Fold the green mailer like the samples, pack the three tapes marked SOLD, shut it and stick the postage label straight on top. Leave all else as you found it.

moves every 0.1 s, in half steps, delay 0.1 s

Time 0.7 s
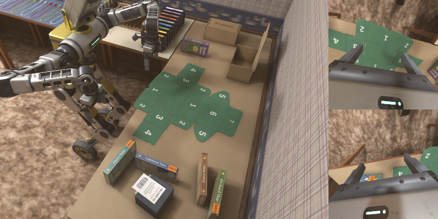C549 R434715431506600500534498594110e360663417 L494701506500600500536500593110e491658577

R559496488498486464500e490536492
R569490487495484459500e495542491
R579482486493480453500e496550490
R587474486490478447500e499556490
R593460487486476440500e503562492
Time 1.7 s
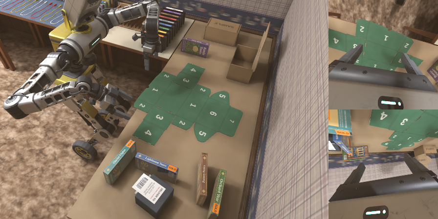C549 R475697425584554500494508599110e362691413 L494701506500600500536500593110e491658577

R558370526456480416500
R542374532448482415500
R538398533430490423500
R538432536413498433500
R537460550403502440500
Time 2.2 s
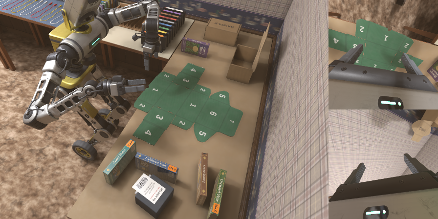C549 R490667431599486509501557582110e374709414 L494701506500600500536500593110e491658577

R532478571397504439500
R523492595394504436500
R515508616395500433500
R504526633392496430500e558500505
R491548645393492426500e558492505
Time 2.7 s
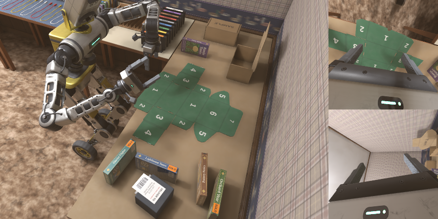C549 R498662452580454539548587506110e389713415 L494701506500600500536500593110e491658577

R478564652394486421500e559484506
R467576646397476415500e563476508
R462584631400468415500e569470511
R465584604407464420500e571462514
R473580575413462425500e567452515
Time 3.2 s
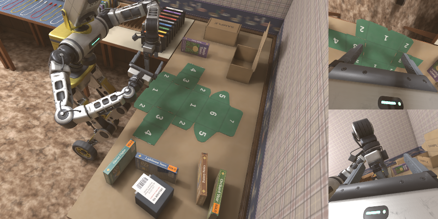C549 R492679490537472589593510464110e406709417 L494701506500600500536500593110e491658577

R483578550417462432500e564448518
R493580525417462440500e561442520
R501580501418462447500e554440521
R510572478422462455500e548440524
R516562458423464462500e541440525
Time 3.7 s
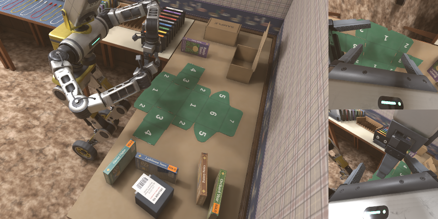C549 R489702501502542591578443525110e425692423 L494701506500600500536500593110e491658577

R520548444427468469500e537440526
R521534433429470475500e527438524
R522520426434474481500
R522506426438480485500
R519496429444484489500
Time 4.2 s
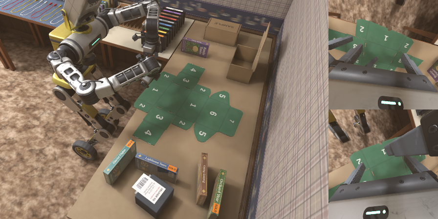C549 R494712487497586551553458574110e431679428 L494701506500600500536500593110e491658577

R516486434451486493500
R513482443458490495500
R510480451466492495500
R508480461473494497500
R504484472480496499500
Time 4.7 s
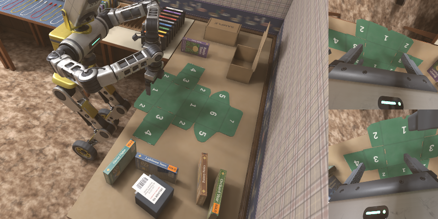C549 R498708469500600508540492591110e434667434 L494701506500600500536500593110e491658577

R502490482486498499500
hold
hold
hold
B505500498
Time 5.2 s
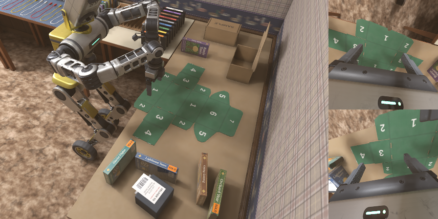C549 R498706466500600500539500592110e435666435 L494701506500600500536500593110e491658577

B517500493
B533500486
B547499481
R503502497 B553499479
B551499480
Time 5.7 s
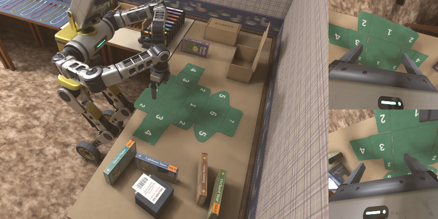C549 R507706458500600500542500591110e442666429 L503700498500600500540500592110e503658569

B542499483
B527500489
B510500495
hold
hold
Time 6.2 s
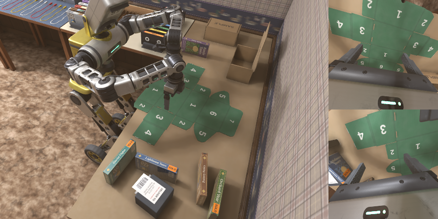C549 R520706444500600500547500588110e454666419 L519701484500600500544500590110e522658556

hold
hold
hold
R500502500500500500460 L507502505500500500460
R504520496500500500460 L539514532500500500460
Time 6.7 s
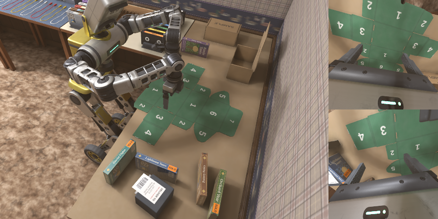C549 R519706445500600500547500588110e453666419 L518701485500600500544500590110e521658556

R509538489500500500460 L577526562500502500460
R512548489500500500460 L596532577500502500460
R512548489500500500460 L596534577500502500460
R511548488500500500471 L595534576500502500465
R511548488 L596534577
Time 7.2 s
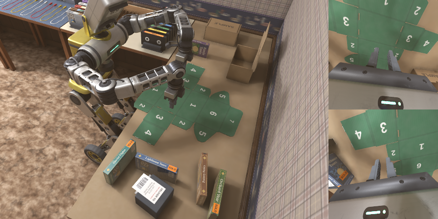C549 R522716442500600500547500588002e454672418 L539708502500600500546500589012e526666573

R511548488 L596538577501502499500e503520545
R511546488 L594544572
R511546488 L589558563500502500500
R511546488 L582576555
R512548489 L570594542
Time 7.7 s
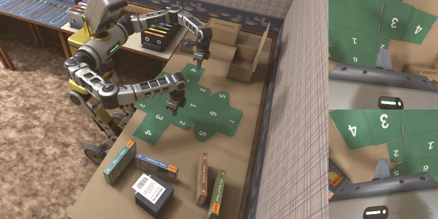C549 R524729439500600500547500588000e455678418 L564721520499600500547501588000e527674582

R511546488 L558600531
R509540489 L540578518
R508532490 L521544508
R504518496 L507516502
R501506499
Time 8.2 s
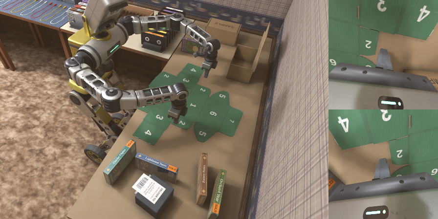C549 R527739436500600500547500588000e457682419 L575739526499600500547500588000e528681581

L500500500
hold
R500506500 L501506499
R503536506 L499536496
R507568510 L497568494
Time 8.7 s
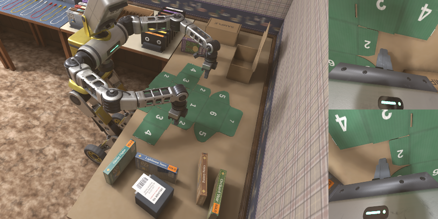C549 R527743436500600500547500588000e457684419 L575742526500600500547500588000e529683581

R507564510 L496566493
R505542509500502500500 L496540493500500497500
R503522506 L496522493
R504516507 L496516496500500500500
R507508510 L496508490
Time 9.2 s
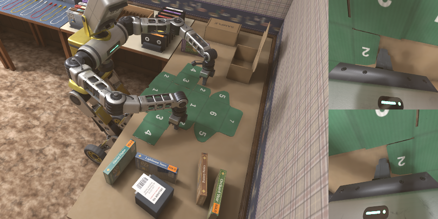C549 R528753438500600500548500588000e459689421 L574753524501600500547500588000e529688580

R508500515 L494500487
R506486513 L494486487
R505470509 L495470491
R506458516 L492458485
R509454522 L488456478
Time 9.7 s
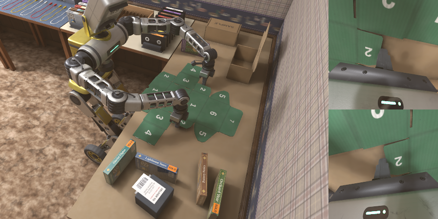C549 R530750440500600499548501588000e460688422 L573750523501600501547499588000e529687579

R514456528 L485458471
R518462535504498499500 L481462464496502501500
R523474544513498494500 L477474453485502508500e501488489
R528486555525500486500 L472484445475502514500
R532500560531500483500 L468500440469500517500
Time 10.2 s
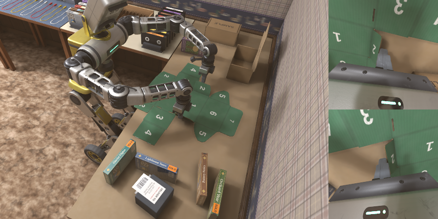C549 R533740448502600505547495588000e463684426 L569740515498600495547505588000e529682577

R530502557532500485500 L469504442469500517500
R528514555528500486500 L472516445471500515500
R527528551525500486500 L474526448474500513500
R523540544516500491500 L478538458
R517544533 L482544468494500503500
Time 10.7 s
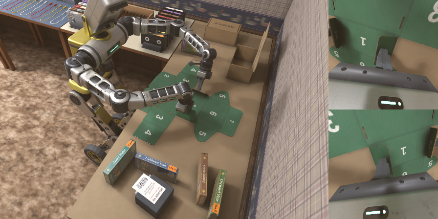C549 R541744462516594529545467583000e463691426 L562744501485594471544533583000e529688576

R512540522 L488540478
R505530512 L495530488
R503516506 L497516494
hold
hold
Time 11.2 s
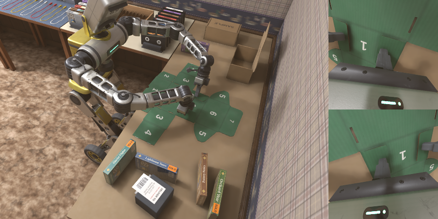C549 R543751466516594530545466583000e465695429 L560751497485594470544534583000e529693573

R500500500499500501500 L499500499503500500500
R496470493487500509500 L504470507513500494500
R488434478474500516500e516436518 L510434520526502487500
R477414453468500515500 L524414548532500482500
R459422437468500515500 L527422569533500483500
R429452457478500512500 L495452585523500490500
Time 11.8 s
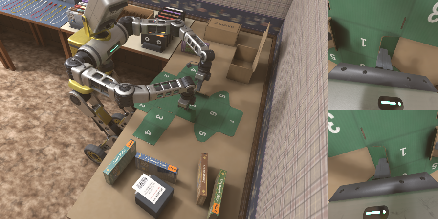C549 R541740462508599515547483587000e467685432 L562740501493599485547517587000e529684572

R400480488488500508500 L453480588512500495500e489474593
R386494505493500504500 L430496590507500496500
R385496509496500504500 L426496588506500497500
R386502511496500504500 L426502588504500499500
R385508512 L426506588504500499500
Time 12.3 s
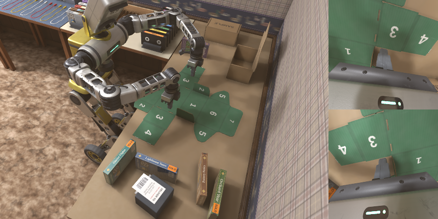C549 R516733457502600502548497588000e454678417 L552733524500600498547502588000e526677593

R384514515497500503500 L423514585
R387520515 L423522582
R390528518500500503500e449508470 L422530581501500501500
R398532519e453508475 L428530573
R436522512 L454520544
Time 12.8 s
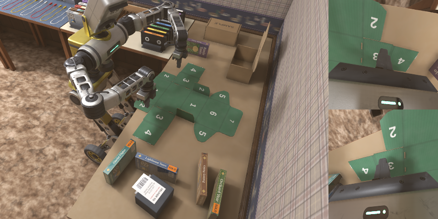C549 R483738461500600499548500588000e436679406 L530738549501600500547500588000e511682621

R476508506 L482508516
hold
hold
R503538506 L500538497
R507572510 L499572496500500503500
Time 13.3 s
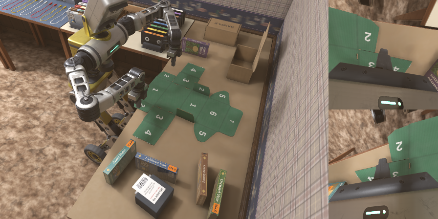C549 R478740463500600500548500588000e435680405 L526740553501600500547500588000e509683623

R507566510501498501500 L497566494e509512489
R505540509 L496540493e507502493
R503522506 L496522493
R504516507 L496516493
R507508510 L495508488
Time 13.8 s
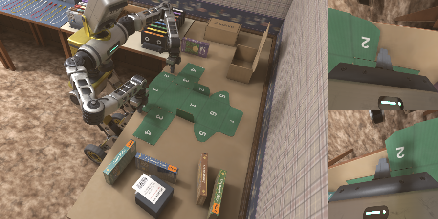C549 R479753465499600500547500588000e439686406 L525753551499600500547500588000e511685621

R506500513 L492500485
R506488513501500499500 L494488487
R505472509 L495470491
R508458515 L491458487
R510454520 L488456481
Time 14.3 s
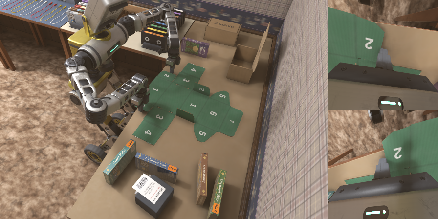C549 R480751467499600500547501588000e441686407 L524751549500600501547499588000e513685619

R514458528 L486460472
R519464534504500496500 L483464467496500501500
R524474545515500492500 L477474456485500508500
R530484554526500487500 L473486446474500513500
R532498560531500483500e500514500 L471498440469500517500
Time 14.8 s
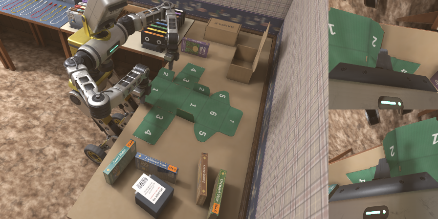C549 R483741473501600503547497588000e445681410 L521741543498600498547503588000e515682616

R531502558531500483500 L469500442469500517500e500506503
R528514555529498485500 L470514446471500515500e501506499
R527526551525500486500 L473526449474500513500
R522540542516500491500 L478540458483500508500
R518544532 L483544467
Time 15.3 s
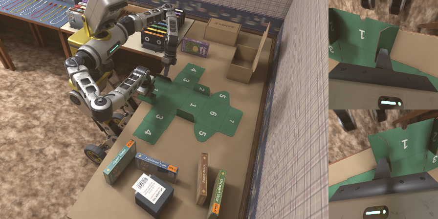C549 R492744489515594529545467583000e447689411 L512744527484594471544533583000e516686614

R510540520 L488540478500500500500
R505528512 L492530488
R503516506 L497516494
L499508499
hold
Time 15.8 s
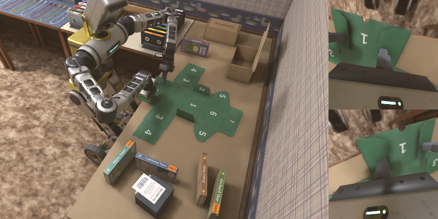C549 R494751493516594530544466583000e450692414 L510751523484594470544534583000e518688611

R501500501499500501500 L500500500501500501500
R496470493488500508500 L505470509513500494500
R490434480475500514500 L512434522526500487500
R476416455467500517500 L524416545532500482500
R466424439467500517500 L532424563531500483500e493454504
